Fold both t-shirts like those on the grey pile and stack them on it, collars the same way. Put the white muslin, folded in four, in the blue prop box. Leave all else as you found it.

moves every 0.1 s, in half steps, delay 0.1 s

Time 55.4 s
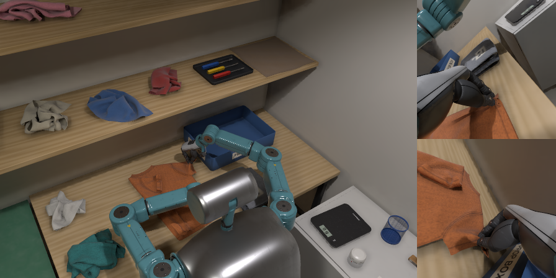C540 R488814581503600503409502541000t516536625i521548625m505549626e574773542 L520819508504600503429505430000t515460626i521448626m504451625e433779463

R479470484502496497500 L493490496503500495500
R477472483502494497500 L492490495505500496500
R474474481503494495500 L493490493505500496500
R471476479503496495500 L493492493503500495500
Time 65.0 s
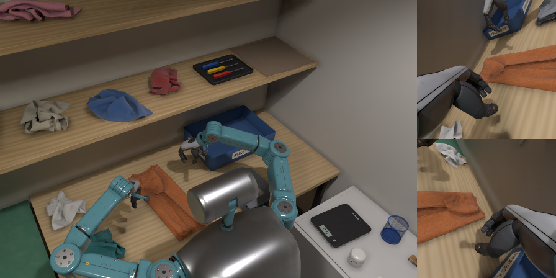C540 R488793558500600500409501541027t515526624i521567626m504568625e579764541 L438793498501600500499500400027t515474624i521432625m504432625e401764414

R459506512 L485506561500492500500
R458510514500504500500 L484510566500492500500
R455512514500504500500 L483512567502492501500e517496551
R454512516502504501500 L485512569502492501500
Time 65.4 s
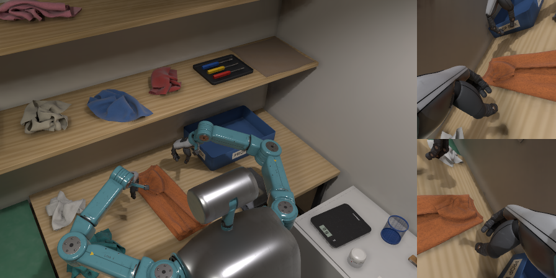C540 R479794561500600500410500543027t515526624i521567626m504568625e571763541 L434794512501600500505500400027t515474624i521432625m504432625e404764424

R456512517502506501500 L485512569502490501500
R456514517 L485516569502490501500
R455516519500504500500 L484516566502490501500
R457518520502506501500 L484518566502492501500
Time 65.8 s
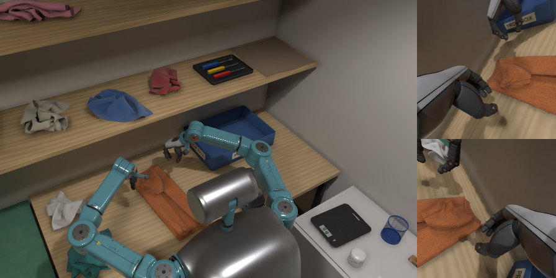C540 R469797564500600500411500546027t515526624i521567626m504568625e560764540 L431797526500600500511500401027t515474624i521432625m504432625e408765436

R459520519 L485520564502492501500
R461524520 L487524561502492501500
R461530520 L487528558502492501500
R464534520 L487534554502492501500
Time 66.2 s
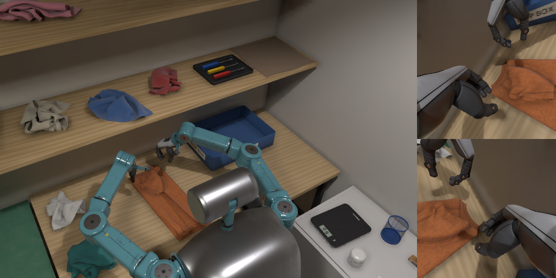C540 R460801569500600500413500548027t515526624i521567626m504568625e550765537 L428801540500600500517500402027t515474624i521432625m504432625e415766446

R465538521 L489538550502492501500
R468540520 L492540547502492501500
R471540519 L490542541500494500500
R475538517 L491538537502494501500
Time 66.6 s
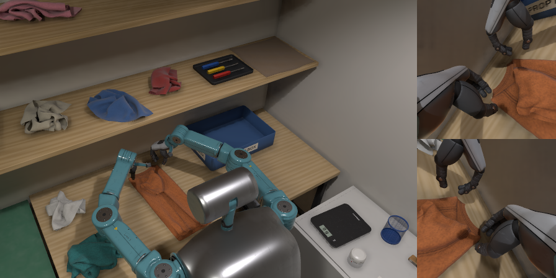C540 R453809573500600500413500548027t515526624i521567626m504568625e539769532 L425809551500600500523500403027t515474624i521432625m504432625e423769456

R480532516 L494532532
R489520510 L498520518501498503500
hold
L500500500500498500500
